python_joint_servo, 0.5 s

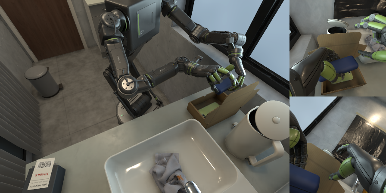R joints 57 31 -74 106 -37 -80 86, 618 -120 274, 87 -16 -46, 45 -8 89, 84, tips 15 -3 124, 24 96 126, 6 96 125, -10 40 66, -22 39 59. L joints 56 11 -36 72 59 -67 26, 613 -19 200, -18 -57 -80, -95 31 -1, 50, tips 15 -12 124, 22 -77 126, 4 -77 126, -13 -78 122, -28 -77 109. Torso joints 447. Base. Camera 641 -669 742, -42 49 -77, 78 63 -2
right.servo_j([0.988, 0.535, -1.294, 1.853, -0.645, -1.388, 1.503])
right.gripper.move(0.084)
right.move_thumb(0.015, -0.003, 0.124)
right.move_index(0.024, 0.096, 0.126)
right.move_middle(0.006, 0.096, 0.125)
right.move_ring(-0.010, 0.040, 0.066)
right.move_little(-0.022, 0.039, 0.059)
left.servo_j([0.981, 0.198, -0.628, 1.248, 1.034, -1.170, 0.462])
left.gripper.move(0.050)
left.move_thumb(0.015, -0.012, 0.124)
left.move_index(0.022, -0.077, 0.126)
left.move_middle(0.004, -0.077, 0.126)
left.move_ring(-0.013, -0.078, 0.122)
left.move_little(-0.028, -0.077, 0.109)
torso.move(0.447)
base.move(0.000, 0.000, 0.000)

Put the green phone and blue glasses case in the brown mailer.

right.servo_j([0.988, 0.535, -1.294, 1.853, -0.645, -1.389, 1.503])
right.move_little(-0.021, 0.040, 0.059)
left.servo_j([0.950, 0.105, -0.697, 1.077, 1.029, -1.083, 0.264])
left.gripper.move(0.035)
left.move_thumb(0.015, -0.026, 0.123)
left.move_index(0.022, -0.070, 0.125)
left.move_middle(0.004, -0.073, 0.125)
left.move_ring(-0.013, -0.077, 0.122)
left.move_little(-0.028, -0.076, 0.109)
